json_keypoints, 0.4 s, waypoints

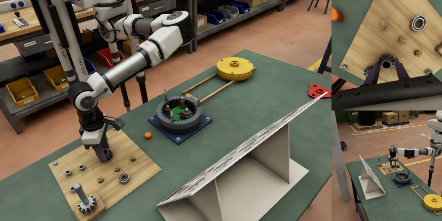R 594 -308 32, 0 0 -100, 76 -65 0, 41. Base. Camera 1132 -438 591, -62 46 -63, 64 76 -8
{"arm": {"points": [594.0, -307.7, 152.1, 570.6, -287.7, 32.2, 616.8, -327.6, 32.0]}, "base": [0.0, 0.0, 0.000]}

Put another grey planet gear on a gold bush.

{"arm": {"points": [593.7, -307.7, 152.2, 579.8, -295.8, 32.2, 607.0, -319.4, 32.1]}, "base": [-0.1, 0.1, 0.000]}
